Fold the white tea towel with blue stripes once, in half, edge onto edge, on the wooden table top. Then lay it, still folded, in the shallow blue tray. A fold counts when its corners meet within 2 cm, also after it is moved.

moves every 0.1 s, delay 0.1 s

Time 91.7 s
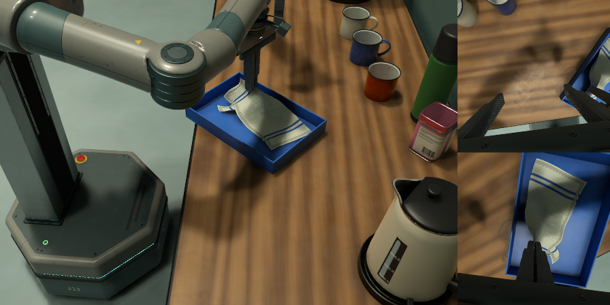C545 R515691503501600500434501425003e476625426 L534660551500600500493500400128e489607622

R485449468
R487456471
R490465476
R494476485
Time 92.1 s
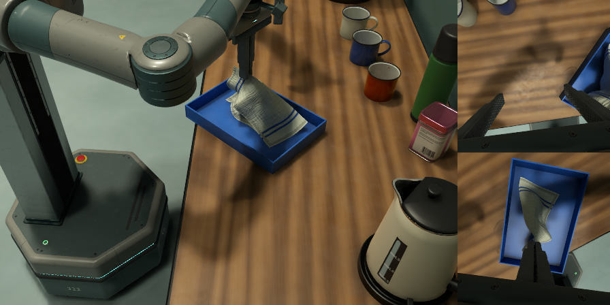C545 R510673493501600501434501425003e473616418 L534660550500600500493500400128e489607622

R496486492
R498494497
hold
hold
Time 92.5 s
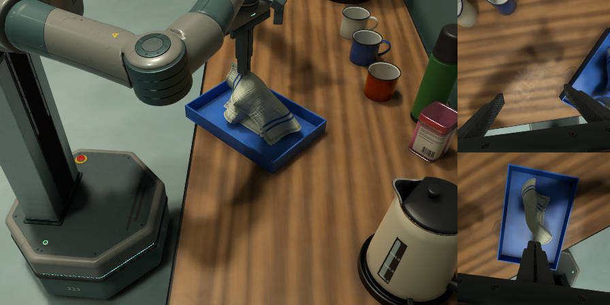C545 R509669490500600500434501425003e471613415 L534660551500600500493500400128e489607622

hold
hold
hold
hold
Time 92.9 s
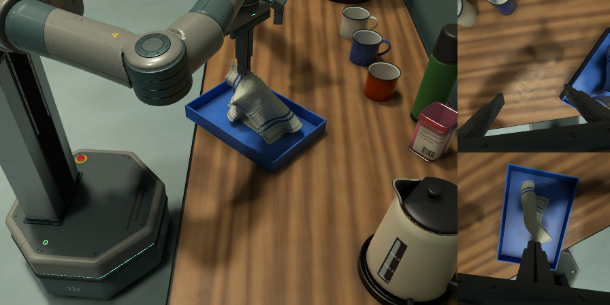C545 R509669490500600500434500425003e471613415 L534660550500600500493500400128e489607622

hold
hold
hold
hold
